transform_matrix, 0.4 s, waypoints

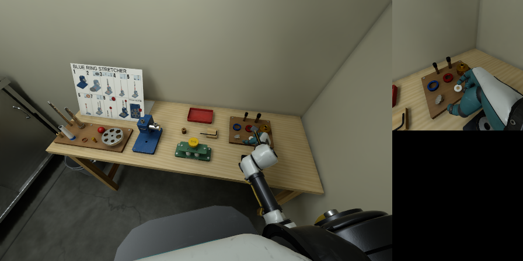R 459 -371 887, 63 22 -75, 34 -94 1, 36, tips 15 11 125, 15 82 125, 6 44 74, -10 40 66, -21 39 59. Base. Camera 64 -19 1543, 60 -12 -79, -20 -98 0
matrix: 0.701 0.339 0.627 0.459 0.259 -0.941 0.219 -0.371 0.664 0.008 -0.748 0.887; gripper: 0.036; thumb: 0.015 0.011 0.125; index: 0.015 0.082 0.125; middle: 0.006 0.044 0.074; ring: -0.010 0.040 0.066; little: -0.021 0.039 0.059
base: 0.000 0.000 0.000

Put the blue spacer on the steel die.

matrix: 0.735 0.420 0.532 0.563 0.346 -0.907 0.239 -0.369 0.583 0.008 -0.813 0.863; gripper: 0.037; thumb: 0.015 0.010 0.125; index: 0.015 0.083 0.126; little: -0.021 0.039 0.060
